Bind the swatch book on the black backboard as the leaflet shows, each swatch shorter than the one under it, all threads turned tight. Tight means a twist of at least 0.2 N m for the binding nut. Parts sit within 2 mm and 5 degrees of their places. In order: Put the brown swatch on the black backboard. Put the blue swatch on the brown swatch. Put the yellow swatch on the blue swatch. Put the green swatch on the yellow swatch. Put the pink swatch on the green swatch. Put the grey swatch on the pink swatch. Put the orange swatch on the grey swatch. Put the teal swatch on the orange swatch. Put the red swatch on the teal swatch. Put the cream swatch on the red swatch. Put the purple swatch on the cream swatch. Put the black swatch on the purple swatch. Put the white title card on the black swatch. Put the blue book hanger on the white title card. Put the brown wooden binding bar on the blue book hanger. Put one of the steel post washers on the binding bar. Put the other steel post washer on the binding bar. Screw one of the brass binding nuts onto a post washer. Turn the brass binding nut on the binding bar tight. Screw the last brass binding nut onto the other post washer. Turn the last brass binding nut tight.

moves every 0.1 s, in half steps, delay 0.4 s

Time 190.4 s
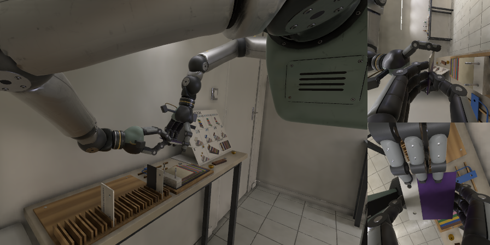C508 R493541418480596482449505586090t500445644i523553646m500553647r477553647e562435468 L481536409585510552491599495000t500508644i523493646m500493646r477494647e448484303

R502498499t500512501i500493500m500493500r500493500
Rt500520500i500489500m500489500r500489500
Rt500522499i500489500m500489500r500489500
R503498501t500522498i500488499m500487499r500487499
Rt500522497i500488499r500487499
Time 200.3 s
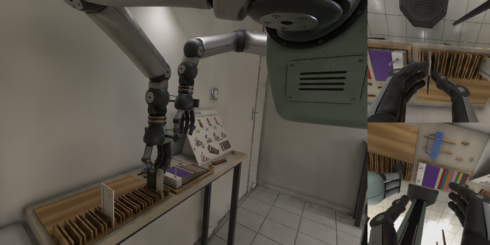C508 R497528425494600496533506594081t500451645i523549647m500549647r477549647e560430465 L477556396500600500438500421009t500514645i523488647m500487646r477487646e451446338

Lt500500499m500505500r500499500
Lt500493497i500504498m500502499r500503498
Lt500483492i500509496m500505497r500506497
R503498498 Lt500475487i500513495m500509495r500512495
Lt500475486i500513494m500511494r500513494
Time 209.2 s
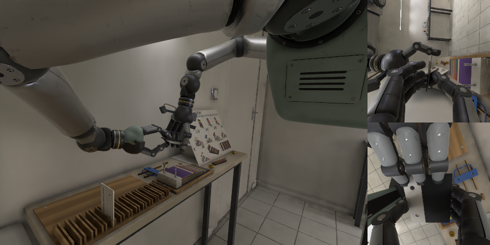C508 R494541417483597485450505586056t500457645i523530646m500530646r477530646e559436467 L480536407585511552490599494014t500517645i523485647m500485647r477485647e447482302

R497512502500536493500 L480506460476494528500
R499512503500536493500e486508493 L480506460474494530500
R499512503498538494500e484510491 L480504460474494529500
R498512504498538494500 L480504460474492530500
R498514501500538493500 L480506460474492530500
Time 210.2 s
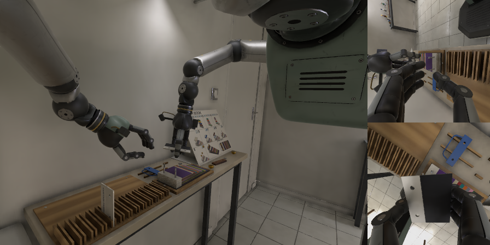C508 R494548420488599492507509599056t500457645i523530646m500530646r477530646e555442465 L466539388563561548455579458017t500518645i523484647m500484647r477483647e446458287

R497512502498538494500 L480510463472494531500
R498514504500534493500 L483512463474492530500
R499524503501528494500 L483512463474492530500
R501534502501520497500 L482512462474494530500
R501534502499510498500 L481512465474494530500
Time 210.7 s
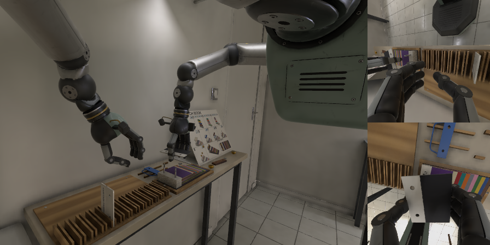C508 R493552420493600494542508590056t500457645i523530646m500530646r477530646e551447463 L459542377540585533441552438017t500518645i523484647m500484647r477483647e447449285

R503530501500504500500 L481512465474492530500
R503516501 L485510471480494523500e495502535
L494506480486496514500
L498502489491498508500
hold
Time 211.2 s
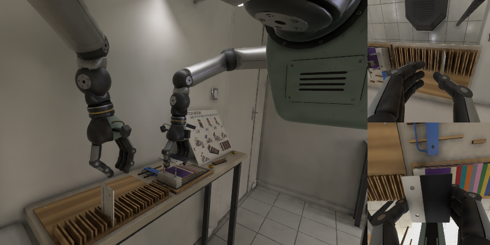C508 R492559421496600495562506578056t500457645i523530646m500530646r477530646e548453462 L453546366513598512436518425017t500518645i523484647m500484647r477483647e447444290

hold
hold
hold
hold
R503502501 L503500498
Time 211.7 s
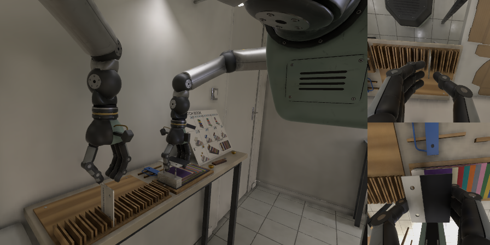C508 R492562421496600496562506578056t500457645i523530646m500530646r477530646e548454461 L450548361500600501438501422017t500518645i523484647m500484647r477483647e446443295

R503504501 L503504498
R503506501i500491499r500492499 L504506499
R501508502 L504508499
R501510502499500503500 L504508499
R503510501 L503508501
R503508501 L503506501
R503506501 L503506498
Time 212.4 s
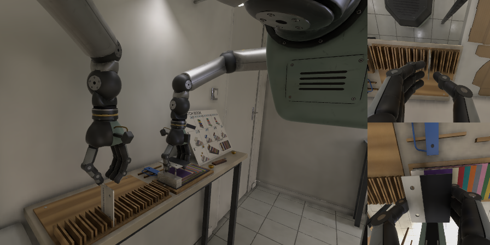C508 R492563421496600496562506578056t500457645i523530646m500530646r477530646e548455461 L450549361500600501438501422017t500518645i523484647m500484647r477483647e446444295

R503504501 L503504498
hold
hold
hold
R503500501t500510499i500496500m500495500r500496500 L503508501
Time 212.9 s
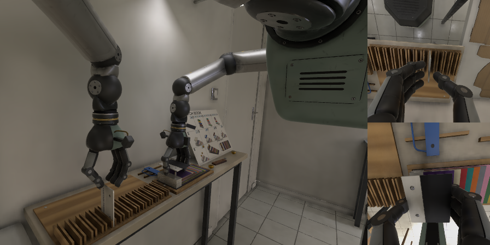C508 R492565421495600495562507578056t500457645i523530646m500530646r477530646e548457462 L450552361500600501438501422017t500518645i523484647m500484647r477483647e446445296

Rt500499500i500499500m500499500r500499500 L503518501t500498500i500503500m500502500r500502500
Ri500501500m500501500r500501500 L504518499t500495500i500506500m500506500r500505500
L503512501
Rt500501500i500501500m500501500r500501500 L503506501t500495500i500506500m500506500r500505500
Rt500501500i500501500m500501500r500501500 L503502501t500495500i500506500m500506500r500505500
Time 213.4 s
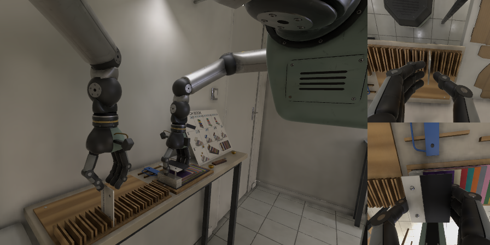C508 R492566421495600495562507578057t500456645i523531646m500531646r477530646e548457462 L450554361500600501438501422017t500518645i523484647m500484647r477483647e445446296

Rt500496500i500505500m500505500r500505500 Lt500495500i500506500m500506500r500505500
R502500499t500492500i500514500m500514500r500514500 Lt500495500i500505500m500505500r500505500
Rt500491500i500516500m500516500r500516500 Lt500499500i500502499m500501499r500503500
Rt500495500i500510500m500511500r500511500 Lt500491496i500505497m500505497r500504498
Rt500499500i500505500m500508500r500507500 Lt500483491i500510495m500510495r500508496
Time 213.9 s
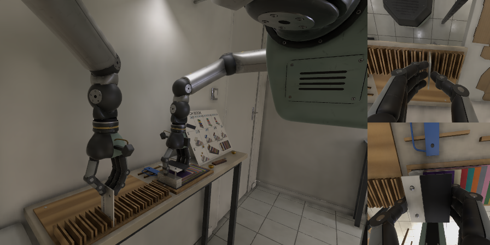C508 R492566421495600495562507578061t500454645i523533646m500533646r477532646e548457462 L450556361500600501438501422003t500512645i523492647m500491647r477490647e445448297

Rm500506500r500506500 Lt500477486i500513494m500513494r500511494
R506494501500500500500t500498500i500505500m500509500r500509500 Lt500478487
R506486501m500510500r500510500 Lt500478487i500513494
R503480501499500498500t500499500m500504500r500504500 Lt500478488m500513494
R504480499t500501500m500499500r500499500 L502494499
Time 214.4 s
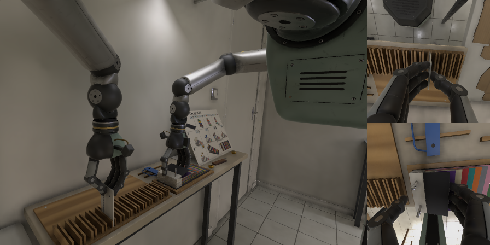C508 R491566421495600496562507578082t500446645i523547646m500547646r477546646e547457461 L450556361500600501438501422000t500510645i523494647m500494646r477494646e445448297

R503486498m500497500 L502484499
Rm500497500r500497500 L503468501
L504442499
L503418498e509460489
L503400501e513448487
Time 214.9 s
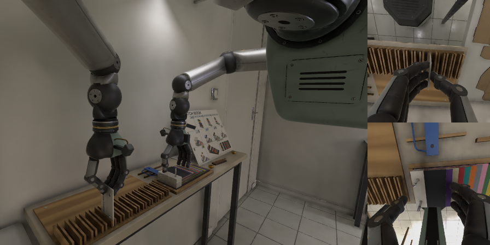C508 R492562421496600495563506578090t500446645i523551646m500554646r477554646e548455462 L450556361500600501438501422000t500509644i523494647m500494646r477494646e445448297

L503396501499500498500
L504414502501500497500
L504442502502502496500
L504470502
hold
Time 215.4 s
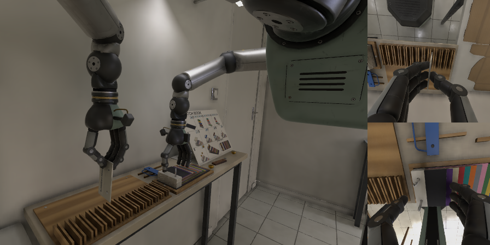C508 R492562421496600495562506578088t500447645i523551646m500552646r477552646e548455462 L450536361500600501438501422000t500509644i523495646m500494646r477493646e447439292

hold
hold
hold
hold
hold
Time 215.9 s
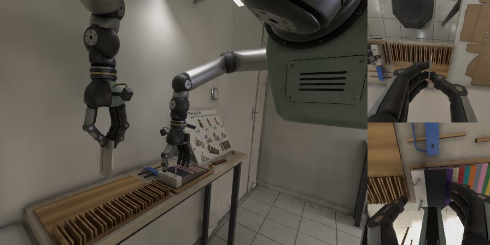C508 R492562421496600495562506578088t500447645i523551646m500552646r477552646e548455462 L450525361502600502437503422000t500509644i523495646m500494646r477493646e449434289

R503478501500498500500t500503500i500495500m500496500r500495500 L507500507504500495500
R504452499500494500500t500506500i500494500m500494500r500494500 L514502517511502488500
R505422497501482502500t500504500m500494500r500494500 L521504527518506481500
R506400494501472504500t500503500i500495500m500494500r500494500e516432502 L524506532522508476500
R508392494501466504500t500502500m500495500e523422502 L526508535525506473500
R508392494499462506500t500503500 L528508539526506470500
R508410494499462506500t500504500 L528508539526508470500
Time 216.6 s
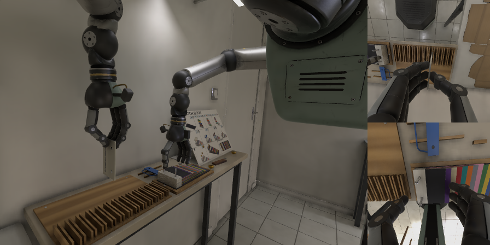C508 R492557421496600495561506579083t500448645i523548646m500549646r477548646e549452462 L451526363507600506437509423000t500509644i523495646m500494646r477493646e449435288

R507434493501462504500t500504500 L527508540527508472500
R507464496501462504500t500502500i500498500m500498500r500498500 L526510538527506472500e497530495
R506486494499462506500t500508500i500495500m500495500r500495500 L526510538526506470500e495528503
R506496494499462506500t500501500i500499500m500500501r500499500 L527510537526508470500
R507496496499462506500t500501500m500501500r500501500 L528510539527508472500
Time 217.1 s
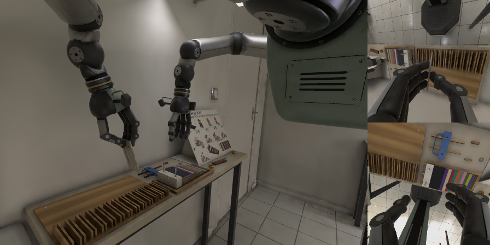C508 R493530419493600494533508594073t500452645i523543646m500543646r477543646e556433463 L458528373533591526438541433000t500509644i523495646m500494646r477493646e448444283

R508496494501464504500 L530508540525506473500
R508498494501462504500 L531510542526506470500
R507500496499462506500m500501500 L532510544526506470500
R507502496499464506500 L532512544527506472500
R507506496500464507500 L533512545527506472500
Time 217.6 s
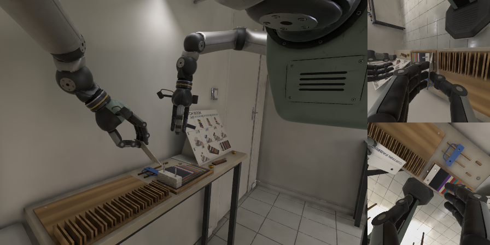C508 R494525417491599491496509600067t500457645i523541646m500541647r477541646e559429463 L465531384557570543449571451000t500509644i523495646m500494646r477493646e447452283

R507508496500464507500 L535510544524506472500
R505508497501470504500 L535510544524506472500
R503504498499480503500 L532510544525506473500
R504502499 L526508535520504477500
R504500499500498500500 L521506524513504484500
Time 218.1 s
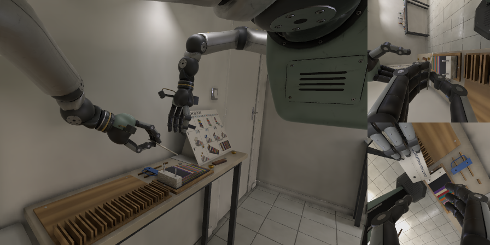C508 R495526416490599488461507592068t500456645i523542646m500542646r477542646e560428464 L474534397575540552469591473000t500509644i523495646m500494646r477493646e446466291

L513502513507502493500
hold
hold
L502498499500498500500
hold
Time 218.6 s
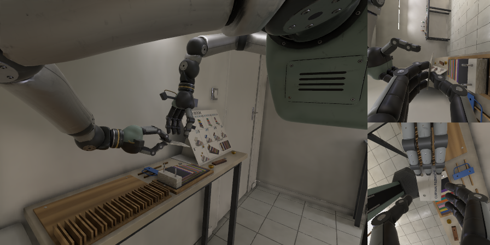C508 R495528415490598486447506584068t500456645i523542646m500542646r477542646e560429465 L481536407585513552490599493000t500509644i523495646m500494646r477493646e447482301

hold
hold
hold
hold
R499514498499500506500
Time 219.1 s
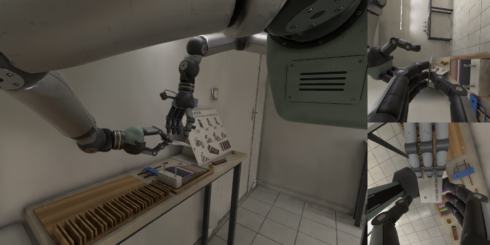C508 R495528415490598486447506584068t500456645i523542646m500542646r477542646e560429465 L482536407584511553491599494000t500509644i523495646m500494646r477493646e448483301

R495532496498500511500
R494546494497502509500e492530506
R492548496499502506500t500502500i500498500m500498500r500498500
R495540496t500505500i500495500m500495500r500495500
R498526497499500503500
R501512497t500505500i500495500m500495500r500495500
Rt500505500i500495500m500495500r500495500
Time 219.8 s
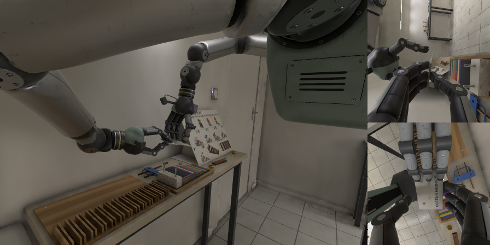C508 R494534415485598485447505585068t500456645i523542646m500542646r477542646e560433466 L482536407584511553491599494000t500509644i523495646m500494646r477493646e448483301

Rt500502500i500499500m500499500r500499500 L503498501
Rt500506500i500497500m500497500r500497500
Rt500502500
R503498501t500505500i500495500m500495500r500496500
Rt500505500m500495500r500496500
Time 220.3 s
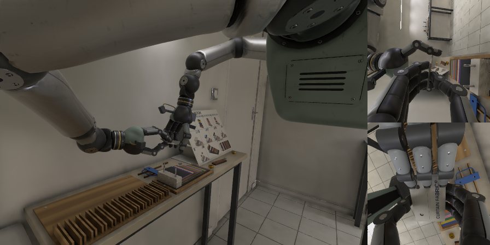C508 R492540414483597485447504585057t500462645i523536646m500537647r477536646e558437466 L482536407584511553491599494000t500509644i523495646m500494646r477493646e448483301

Rt500500501i500496500m500495500r500496500
Rt500499500i500495500m500495500r500496500
Rm500495500r500496500
Ri500496500m500495500r500496500
Ri500496501m500495500r500496501
Ri500496500m500495500r500496500
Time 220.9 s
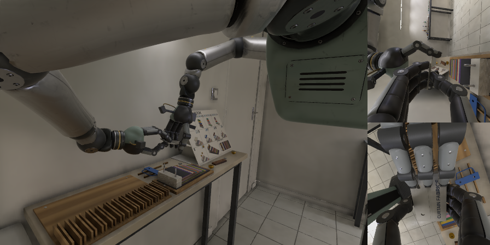C508 R493540414483597485447504585047t500466645i523531646m500531647r477531646e558437466 L481536407584511553491599494000t500509644i523494647m500494646r477493646e448483301

Ri500495500m500495500r500496500
Ri500495500m500495500r500495500
Ri500495500m500501500r500495500
Ri500501500m500501500r500495500
Ri500501500r500495500
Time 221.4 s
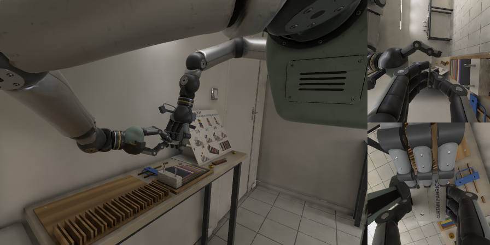C508 R493540414483597485447504585042t500464645i523525647m500524647r477526647e558437466 L481536407584511553491599494000t500509644i523495646m500494646r477493646e448483301

Rt500504499i500497499m500497499r500499499
Rt500509499i500494499m500494499r500497499
Rt500514497i500492498m500492498r500495498
Rr500494498
Rt500513497i500493498m500493498r500493498
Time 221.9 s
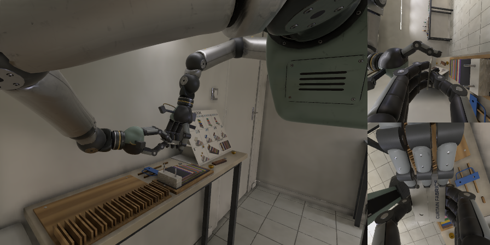C508 R493540414483597485447504585042t500464645i523523647m500523647r477521647e558437466 L481536407584511553491599494000t500509644i523495646m500494646r477493646e448483301

hold
Lt500479488i500514493
Rm500494499
Lt500484492i500510495m500510496r500508497
Lt500494498i500504499m500503499r500503499
Lt500501500i500499500m500499500r500499500
hold
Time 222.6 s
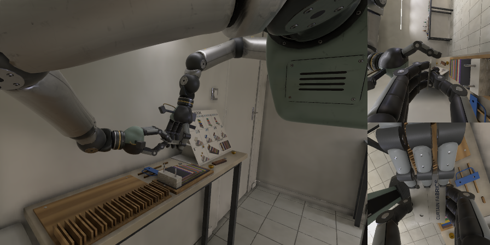C508 R493540414483597485447504585035t500467644i523520646m500520646r477519646e558437466 L481536407584511553491599494000t500509644i523495646m500494646r477493646e448483301

Lt500501499i500499499
Lm500499499r500499499
Lt500503500i500497500m500497500r500497500
Lt500506500i500492500m500492500r500493500
Lt500507500
Lt500504500i500495500m500495500r500496500
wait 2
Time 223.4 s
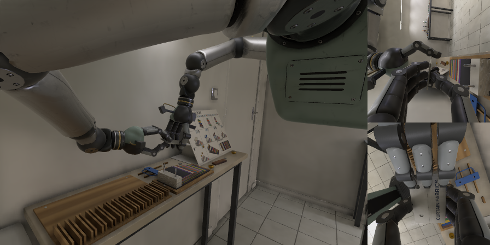C508 R493540414483597485447504585035t500467644i523520646m500520646r477519645e558437466 L481536407584511553491599494004t500512644i523491647m500491646r477490646e448483301

R509500503 L494496494t500501500i500498500m500499500r500498500
R514502507500502500500 L484492487
R514506510501510497500 L472490476494500506500
R511510509501520494500 L465488466490498514500t500503500i500498500m500498500r500498500
R506510506501528494500 L462486458483494521500i500497500m500497500r500498500
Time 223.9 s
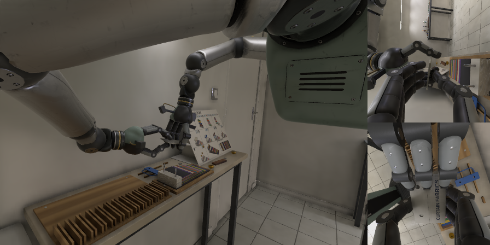C508 R493540414483597485447504585035t500467644i523520646m500520646r477519645e558437466 L481536407584511553491599494015t500517644i523485647m500485647r477485646e448483301

R501510504501534494500 L466486453476494526500e492426467
R498512504501536494500 L465484451474494530500
R499512503500536493500 L466486453472494531500
R499512503500536493500 L466488453472494531500
R498512504501534494500 L467486455474494530500
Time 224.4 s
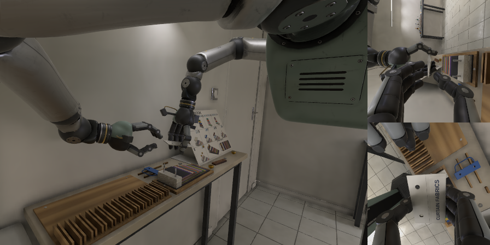C508 R495543416484598488462505592034t500467644i523520646m500519646r477519645e558438467 L472534399581526553480597484019t500519644i523482647m500482647r477482646e446475295

R497512502503534493500 L467486455474494530500
R497510502502536492500 L467488455474494530500
R498512504500536493500r500496500 L467488455474492530500
R498512504501534494500 L468488456473494528500e505458497
R498510504501534494500 L468490456473494528500e505458504
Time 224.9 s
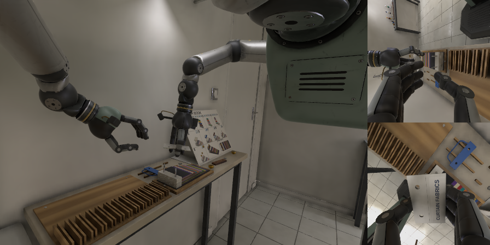C508 R494547417487599493495506600034t500467644i523520646m500519646r477519645e554442465 L461531386565558548457581460021t500520644i523481647m500481647r477482646e446456285

R498512504500536493500 L468492456472494531500e505460504
R498514504500536493500r500494498 L468492456472492531500
R498512504501534494500 L468492456474492530500
R498510504503534493500 L468492456474494530500
R498514501500534493500 L468492456473494528500
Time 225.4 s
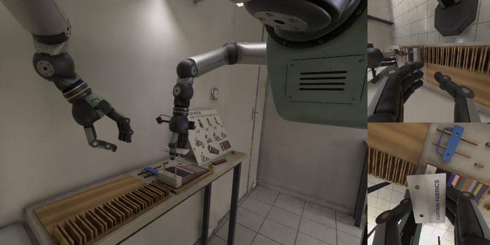C508 R492550418492600497529505595034t500467644i523520646m500520646r477520646e550445462 L451529373543583534442555439021t500520644i523481647m500481647r477482646e449445281

R498524501501526494500 L468494456473494528500
R499534503501516497500 L469494458474492530500e502468528
R501534502500508500500 L478494467478494524500e501472523
R503528501 L486496476484496516500
R504516499 L494498487491498508500
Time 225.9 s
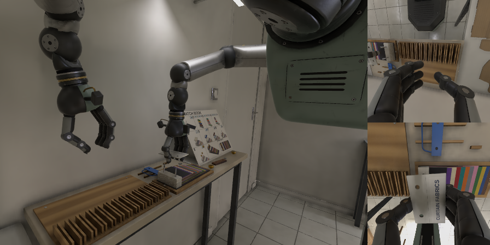C508 R491554419499600499559502581034t500467644i523520646m500519646r477519646e546450459 L441528360517598514437522426021t500520644i523481647m500481647r477482646e450438281

hold
hold
hold
hold
hold
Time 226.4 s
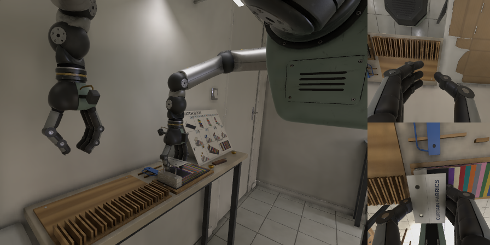C508 R491562419499600499563501578034t500467644i523520646m500519646r477519646e544455458 L435527353501600500438501422021t500520644i523481647m500481647r477482646e451432284

hold
R503500501
R503502501503500501500
R504506499506498501500
R504508499507498503500
R503508501
R503510501
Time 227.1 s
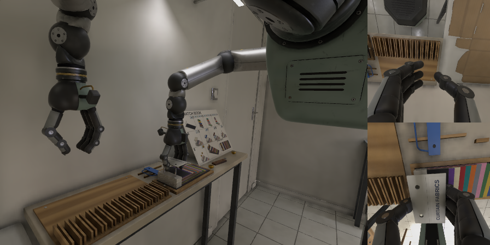C508 R491562420499600500563501578034t500467644i523520646m500519646r477519646e544455458 L435527353501600500438501422021t500520644i523481647m500481647r477482646e451432285

R503510501
R503508501
R503504501
hold
hold
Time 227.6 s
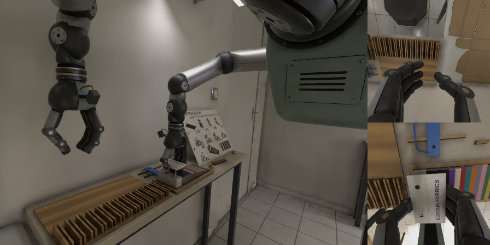C508 R491564420498600503562499578034t500467644i523520646m500519646r477519646e543456457 L435527353501600500438501422021t500520644i523481647m500481647r477482646e451432285

Rt500509499i500495500m500495499r500497500
R503500501t500503500i500498500m500498500r500499500
Rt500499500i500501500m500501500r500501500
hold
Rm500501500
Rt500500499i500501500m500501500r500501500
Rt500498500i500503500m500503500r500503500
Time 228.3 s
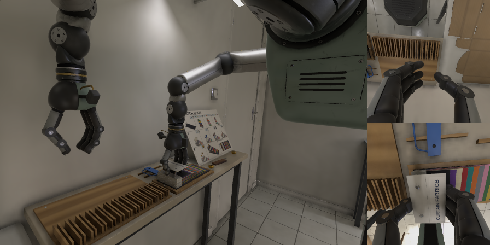C508 R491566420498600503562499578035t500467644i523520647m500520646r477519646e543457457 L435527353501600500438501422021t500520644i523481647m500481647r477482646e451432285

Rt500493500i500510500m500510500r500510500
Rt500489500i500516500m500516500r500516500
Rt500491500i500513500m500513500
Rt500495500
R502496499m500504500r500504500
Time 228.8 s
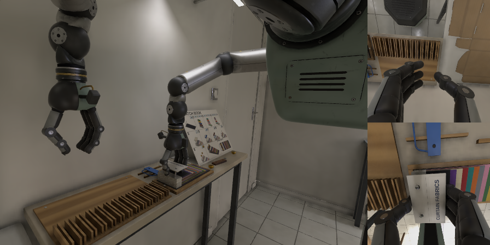C508 R491566420498600503562499578041t500464644i523523646m500523646r477522646e543458457 L435527353501600500438501422021t500520644i523481647m500481647r477482646e451432285

R502488499498500501500t500496500i500505500m500506500r500506500
R503482501494500502500i500506500m500506500
R503482501488500503500t500498500r500505500
R504486499485500503500
Rt500501500
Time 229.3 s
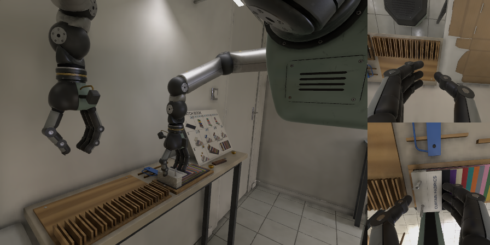C508 R491565420498600503562499578064t500455644i523537646m500537646r477537646e543457457 L435527353501600500438501422021t500520644i523481647m500481647r477482646e451432285

R503496501t500502500
Rt500503500
hold
hold
hold
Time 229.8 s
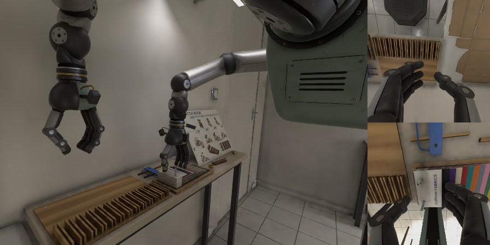C508 R491562420496600495562507578072t500453644i523542646m500542646r477542646e547456461 L435527353501600500438501422021t500520644i523481647m500481647r477482646e451432285

hold
hold
hold
Rt500500501
Rt500496502i500509501m500505501r500510501
